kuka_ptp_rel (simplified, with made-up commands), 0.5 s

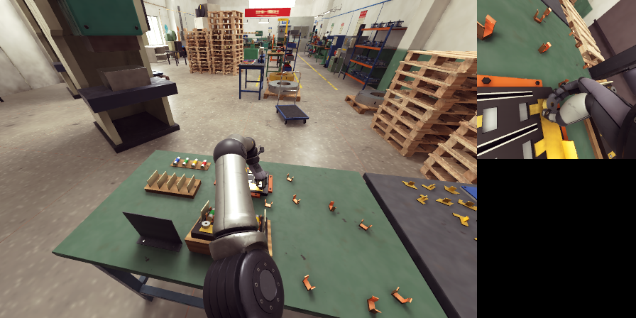R joints 132 65 -68 54 6 -86 141, 56 -623 891, 0 0 -100, -64 77 0, 20, tips 15 23 104, 20 56 106, 6 56 106, -8 36 47. Torso joints 772. Base. Head -80 38. Camera 63 -89 1458, 14 -77 -62, -98 -17 0

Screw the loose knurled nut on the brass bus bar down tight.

PTP_REL {A1 -0.46, A2 1.10, A3 0.10, A4 -1.85, A5 1.68, A6 -1.67, A7 2.57}
GRIP(5.7)
SET_thumb({thumb_x -0.9, thumb_y -3.1, thumb_z 1.0})
SET_index({index_x 0.2, index_y 2.3, index_z 0.5})
SET_middle({middle_x -0.5, middle_y 2.3, middle_z 0.2})
